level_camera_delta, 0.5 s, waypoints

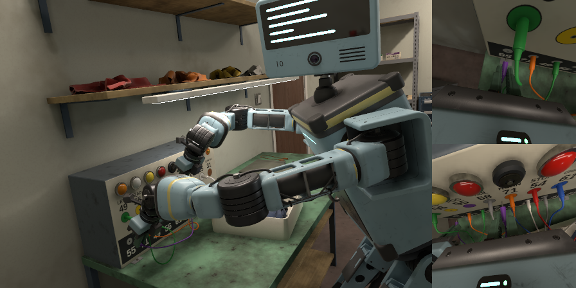R -169 352 1072, -48 82 31, 55 1 83, 11. L -293 475 894, -46 83 31, 56 0 83, 11. Base. Camera 560, -2 20 98, 99 10 0

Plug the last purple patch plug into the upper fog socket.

R500500500500500500489 L490500506500500500489 B500500500
